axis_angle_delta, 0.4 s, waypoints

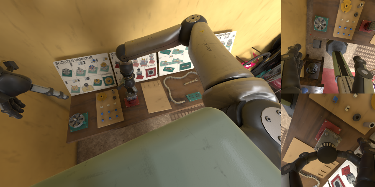R 518 -111 163, 1 0 -100, 87 49 1, 39, tips 0 -31 129, 23 79 144, 0 25 130, -23 80 145. L 415 250 421, 0 0 -100, 0 -100 0, 126, tips 0 76 145, 23 -74 147, 0 -74 147, -23 -74 147. Base. Head -23 57. Camera 121 -26 740, 50 -21 -84, -39 -92 0

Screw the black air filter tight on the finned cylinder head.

right position: -0.2 -0.1 0.0; rotation: 0.00 0.00 -1.00 21.4; gripper: 3.9; thumb: 0.0 -0.1 0.0; index: 0.0 0.0 0.0; middle: 0.0 0.0 0.0; ring: 0.0 0.1 0.0
left position: 0.0 0.0 0.0
base: 0.0 0.0 0.0
